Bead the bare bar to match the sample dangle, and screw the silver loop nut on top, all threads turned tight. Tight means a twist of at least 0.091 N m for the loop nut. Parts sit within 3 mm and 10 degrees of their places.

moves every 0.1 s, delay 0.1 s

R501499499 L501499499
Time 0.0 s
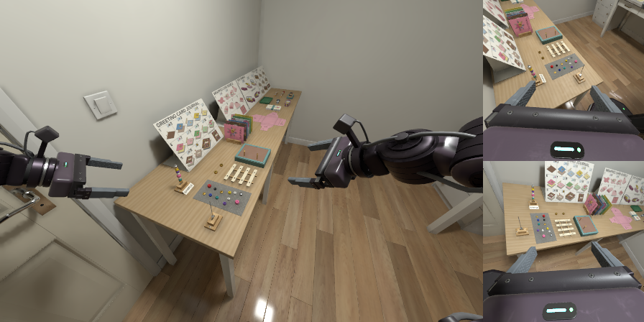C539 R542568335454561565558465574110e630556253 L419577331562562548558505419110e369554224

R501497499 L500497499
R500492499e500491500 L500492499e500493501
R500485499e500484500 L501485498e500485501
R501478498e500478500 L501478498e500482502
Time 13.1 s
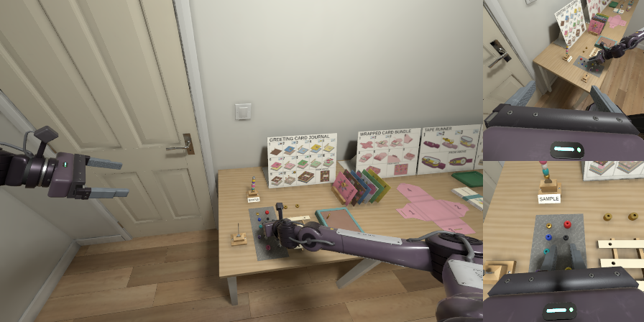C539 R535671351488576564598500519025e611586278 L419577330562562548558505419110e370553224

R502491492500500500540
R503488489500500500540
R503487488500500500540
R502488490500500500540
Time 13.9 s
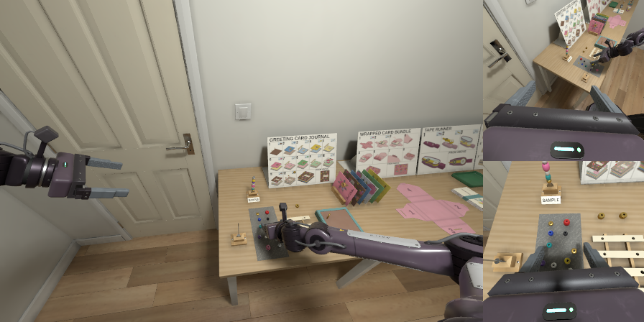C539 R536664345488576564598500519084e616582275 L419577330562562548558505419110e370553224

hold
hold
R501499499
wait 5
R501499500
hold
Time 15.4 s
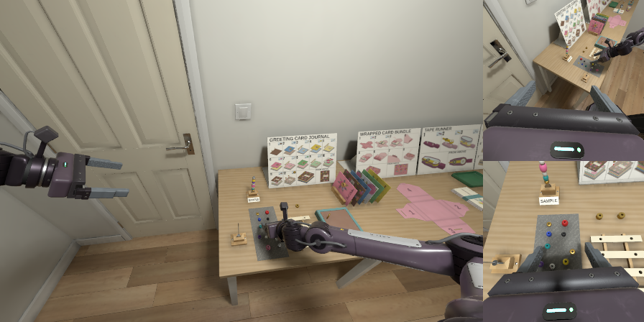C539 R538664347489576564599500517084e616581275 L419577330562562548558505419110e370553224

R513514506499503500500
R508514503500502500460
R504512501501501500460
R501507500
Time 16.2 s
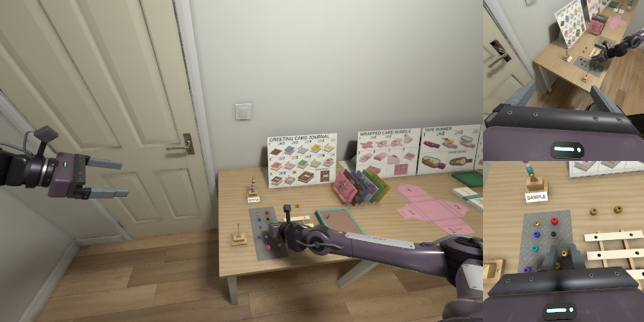C539 R542671349491576565599500513025e615583275 L419577330562562548558505419110e370553224

hold
R500505499
R500511500499500500500
R500513500
R500511500
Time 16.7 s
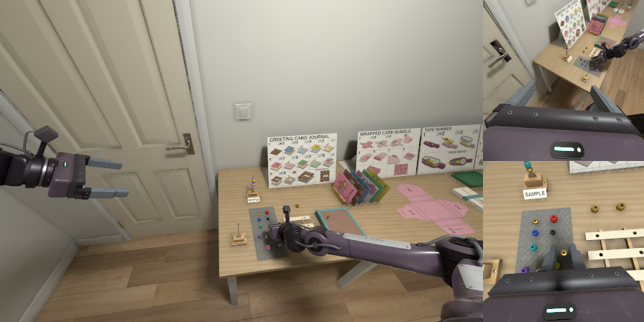C539 R542675349492577564599500513025e613585276 L419577330562562548558505419110e370553224

R500509499
R501506499
hold
hold
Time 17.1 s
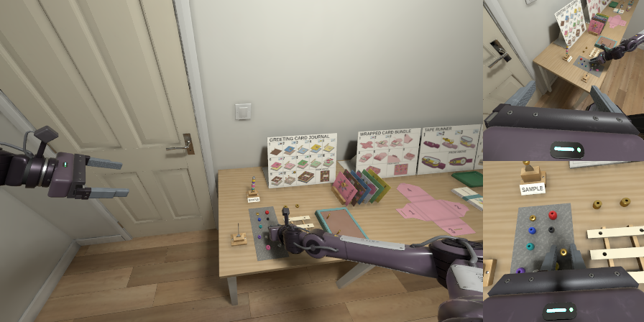C539 R542678349492576564599500513025e612586276 L419577330562562548558505419110e370553224

R500500499
R500499499500500500475
hold
hold
hold
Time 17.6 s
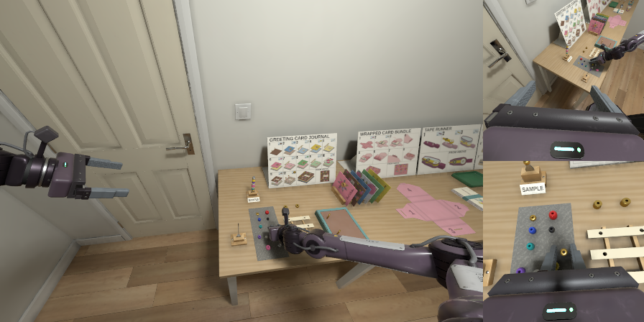C539 R542678349492576564599500513025e612586276 L419577330562562548558505419110e370553224

hold
hold
R501498500
R501492499
R498485498500499500500
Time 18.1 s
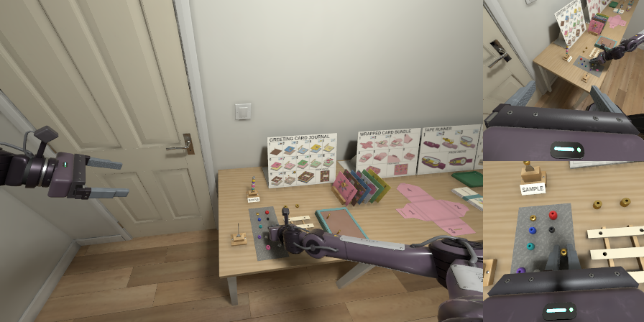C539 R542678349492576564599500513014e612586276 L419577330562562548558505419110e370553224

R489476494500496500500
R480468490500494500500
R473465486500492500500
R470465485500491500500e499492508
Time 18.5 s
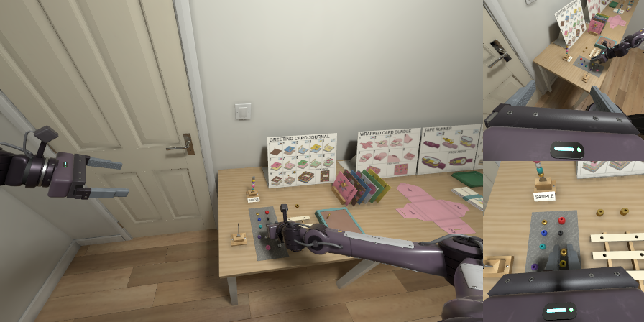C539 R537668347488576563598500518014e614583276 L419577330562562548558505419110e369553224

R468467485500490500500e496495510
R467467485500490500500
R466469483500490500500
R464471482500489500500
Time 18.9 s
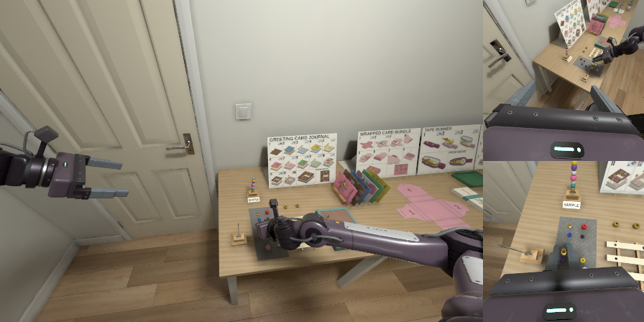C539 R522652341479576561595500532014e614581279 L419577330562562548558505419110e370553224

R463477481500489500500
R464484482499490500500
R472491486500492500500
R482497491500494500500
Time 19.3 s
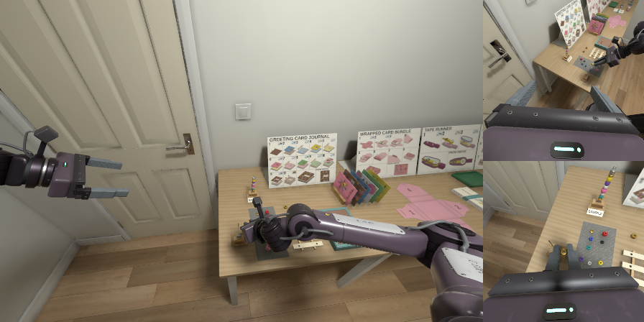C539 R506642333469576557588500547014e607584285 L420577330562562548558505419110e370553224

R492499495
hold
hold
hold
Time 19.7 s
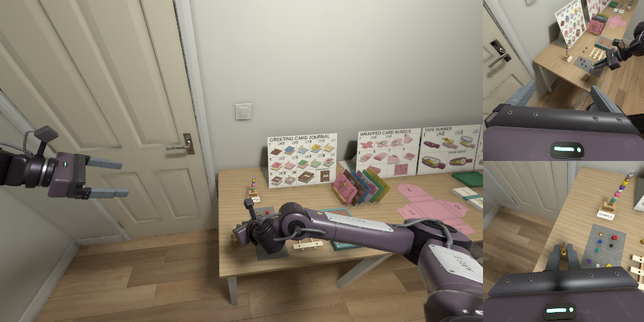C539 R501641331467577555585500552014e604586287 L420577330562562548558505419110e370553224

hold
hold
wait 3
R498500505
R494500511
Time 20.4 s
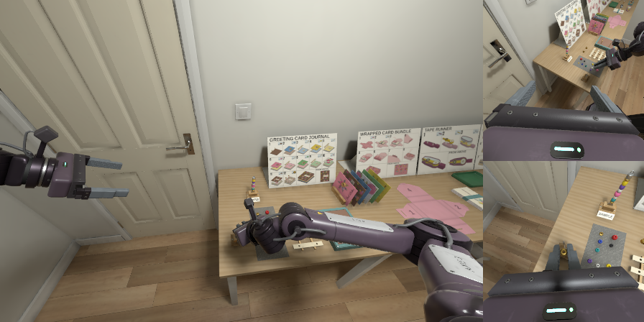C539 R501642331467577555585500552014e604586287 L420577330562562548558505419110e370553224

R493502512
R495505510
R498510505
R501516501
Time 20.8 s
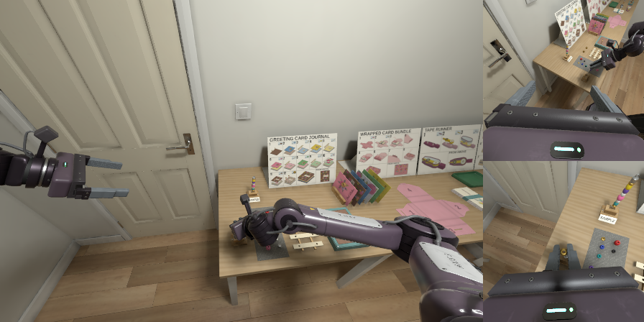C539 R498644336467577555585500552014e601587289 L420577330562562548558505419110e370553223

R502527499
R502535499
R501538499
R501535499
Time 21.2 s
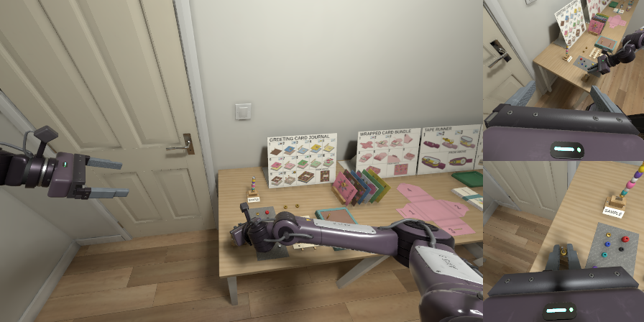C539 R498657336467577555585500552014e600589288 L420577330562562548558505419110e370553224

R501526499
R501515498501500501511
R501506498
R501501499
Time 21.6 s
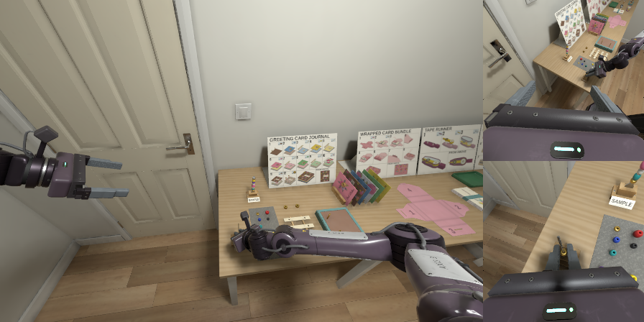C539 R498667336466576555585500552014e599592288 L420577330562562548558505419110e370553223

hold
hold
hold
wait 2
R504497493
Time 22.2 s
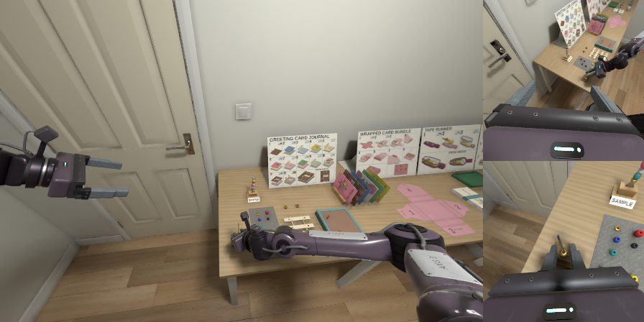C539 R498667336466576556585500552025e599592288 L420577330562562548558505419110e370553224

R509495489
R520495494500503500500
R529495502500506500500
R535497516500510500500
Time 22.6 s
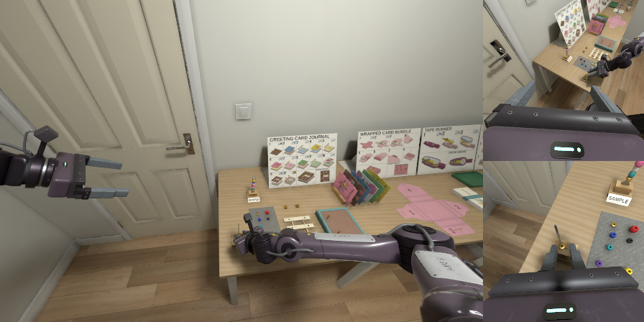C539 R502665334467576556586500550025e603590286 L420577330562562548558505419110e370553224

R536499528500512500500
R535502531500512500500
R532503528501511500500
R523507519501507500500
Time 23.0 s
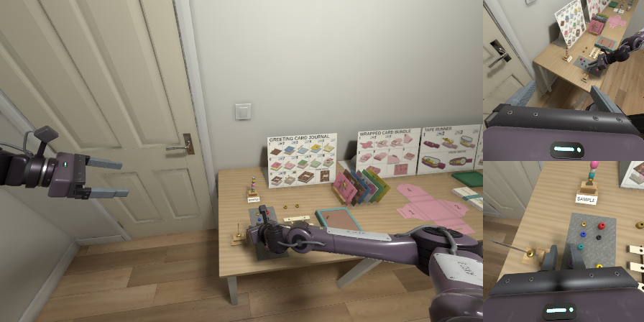C539 R517665344477576561594500535025e608587283 L419577330562562548558505419110e370553224

R514511510500504500500
R507512504500502500500
R503510501
R501506500
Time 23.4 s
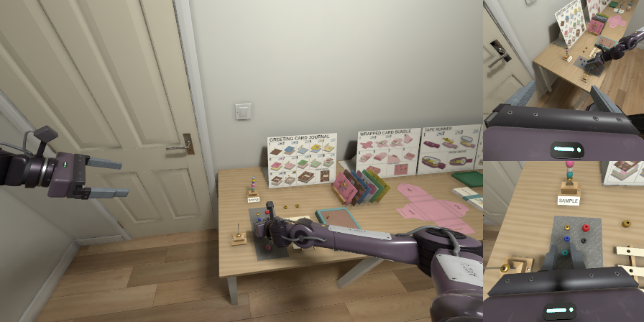C539 R524670350482576563596500528025e608587282 L419577330562562548558505419110e370553224

hold
hold
R501499499
R501500499
R501507500
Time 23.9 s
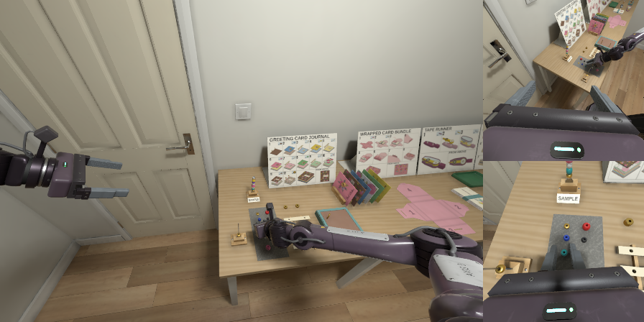C539 R524671350482576563596500528025e607587282 L420577330562562548558505419110e370553224

R500514501
R500514501
R501510500
R500505499
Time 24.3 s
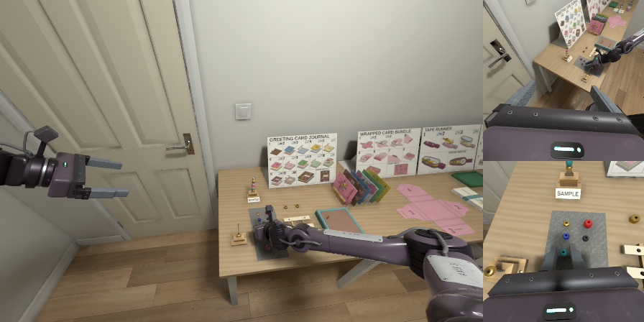C539 R524676351482576563596500528025e606589283 L420577330562562548558505419110e370553223

R501501499
hold
R501500499500500500475
hold
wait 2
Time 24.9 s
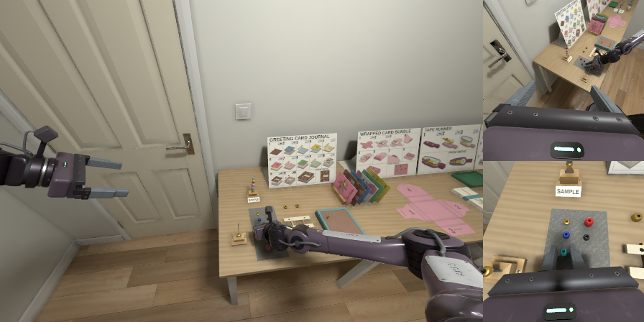C539 R524677351482576563596500528025e605590283 L419577330562562548558505419110e370553224

hold
hold
R501498499
R501491499
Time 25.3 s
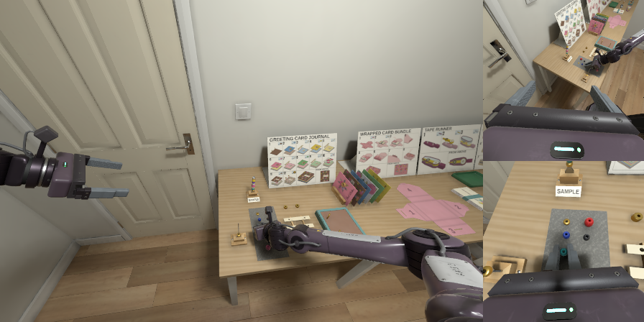C539 R524677351482576563596500528014e605590283 L420577330562562548558505419110e370553224

R500483498
R495471492500498500500
R490461486500495500500
R488456482500493500500e511483500
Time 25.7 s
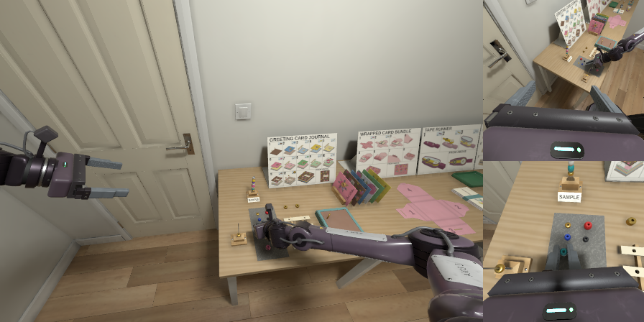C539 R523670349481576562596500529014e607587282 L419577330562562548558505419110e370553223

R485456479500492500500
R480457479500491500500
R474461481500490500500
R466471485500491500500
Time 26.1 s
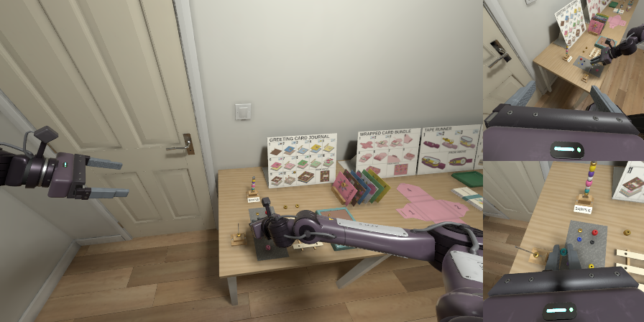C539 R516651341473575560591500541014e611581282 L419577330562562548558505419110e370553224

R461480489500493500500
R467489493499495500500
R479496496499497500500
R491499498
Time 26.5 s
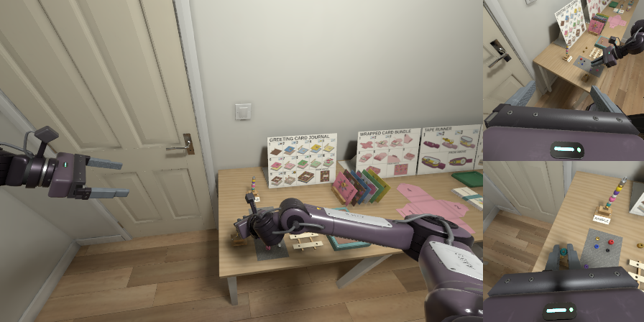C539 R501641336467576556586500551014e603585289 L420577330562562548558505419110e370553224

hold
hold
hold
R500503500501499500500
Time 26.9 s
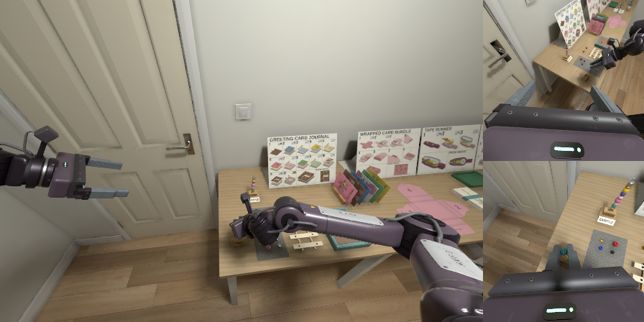C539 R498641336466576556586500552014e601585291 L420577330562562548558505419110e370553223

R500508500
R501513499
R501517499500500501500
R501525499
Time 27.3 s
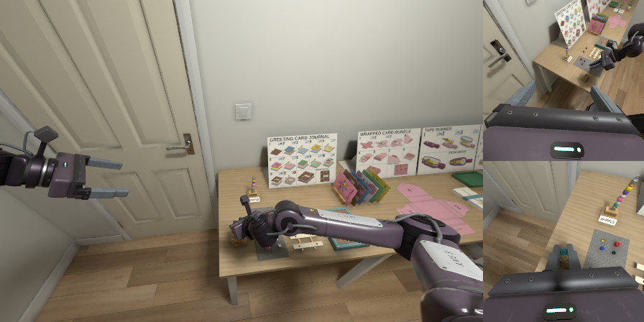C539 R498645336466576556585499552014e601586290 L420577330562562548558505419110e370553223

R501533499
R501534499
R501531499
R501522499
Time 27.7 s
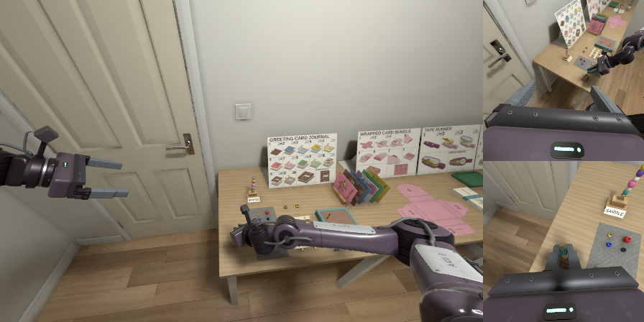C539 R498660337466575556585500552014e600589289 L420577330562562548558505419110e370553223

R501512499500500500511
R501505498
hold
hold
